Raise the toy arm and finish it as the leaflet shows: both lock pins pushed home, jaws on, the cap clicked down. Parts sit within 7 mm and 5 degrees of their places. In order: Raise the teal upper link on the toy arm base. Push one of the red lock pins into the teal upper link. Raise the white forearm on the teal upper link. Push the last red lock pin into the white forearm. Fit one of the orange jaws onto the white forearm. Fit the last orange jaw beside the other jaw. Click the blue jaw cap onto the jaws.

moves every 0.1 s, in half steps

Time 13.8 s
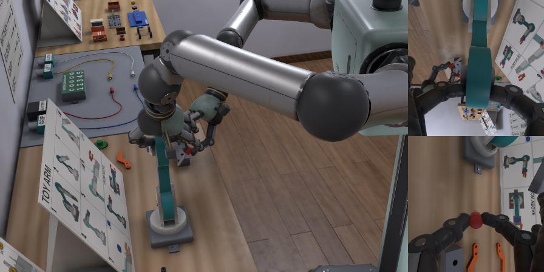C533 R482697546450563441432429480011t500485644i523582644m500513645r477582644e536643663 L469659493490586550402500480018t500520628i523419644m500484630r477421645e542596416

R525508442499488551500e510564488
R524506437504490551500
R524504434509494549500
R522502433513496547500
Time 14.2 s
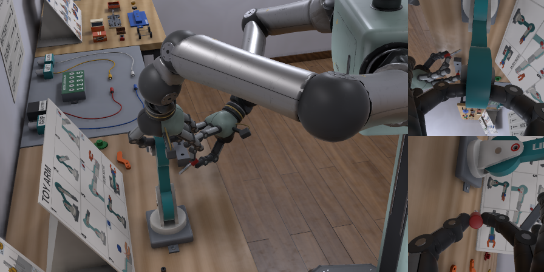C533 R486698535437547438460412474011t500485644i523582644m500513645r477582644e536658657 L469659493489585551402500480018t500520628i523419644m500484630r477421645e542596416

R520502436517496545500
R520498436521498544500e483584408
R518496434523502541500e482582388
R520494433525504539500e489582370
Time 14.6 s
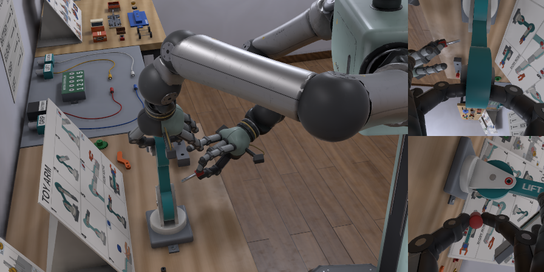C533 R490698520424532443493409459011t500485644i523582644m500513645r477582644e533676638 L469659493489586551402500480018t500520628i523419644m500484630r477421645e542596416

R521490431529508537500e500580354
R522484433530510536500e522580352
R520482439528512532500e551578365
R518480447527512527500e574576384
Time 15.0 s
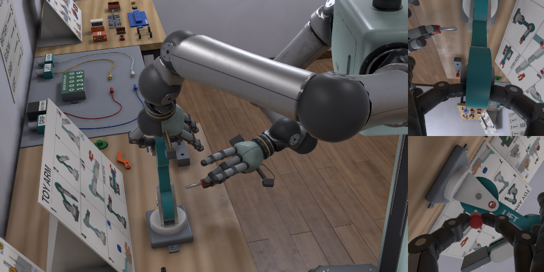C533 R494696507415524453511421440011t500485644i523582644m500513645r477582644e538693609 L469659493489585551402500480018t500520628i523419644m500484630r477421645e542596416

R514482462520510520500e569556417
R510488479512508510500e552536447
R505492491506504505500e526516475
hold
